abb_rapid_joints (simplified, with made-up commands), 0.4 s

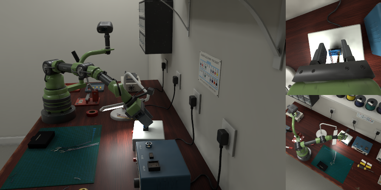R joints -2 81 33 27 45 107, 545 87 103, 51 41 -75, 62 -78 0, 42. Camera 1152 -668 543, -61 73 -32, 77 64 -2
MoveAbsJ [-1.8,80.7,32.5,27.1,44.9,106.9], v10, fine, tool0;
g_MoveTo 42.1;

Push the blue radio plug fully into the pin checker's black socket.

MoveAbsJ [-1.9,80.5,32.5,26.9,45.1,107.1], v10, fine, tool0;
g_MoveTo 1.0;
